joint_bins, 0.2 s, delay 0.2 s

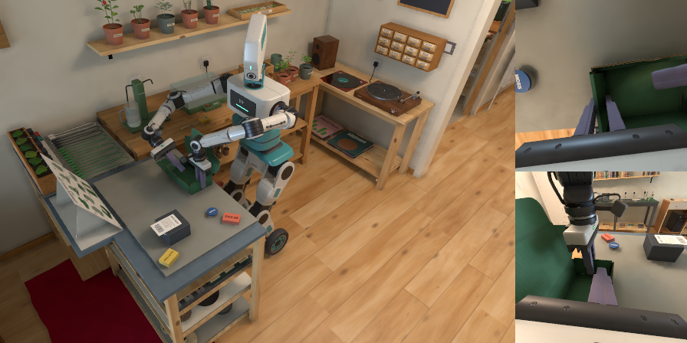R joints 73 29 -82 61 -40 69 -76, 534 -11 119, -18 86 -47, 98 12 -17, 0. L joints 108 13 -126 88 -70 61 65, 480 73 43, 0 2 -100, 3 -100 -2, 22. Torso joints 337. Base. Camera 1265 1284 1307, -54 -55 -63, -74 67 5

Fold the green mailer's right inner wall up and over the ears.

151 132 107 142 113 125 194 88 128 128 128 128 128 128 128 43 128 128 128 128
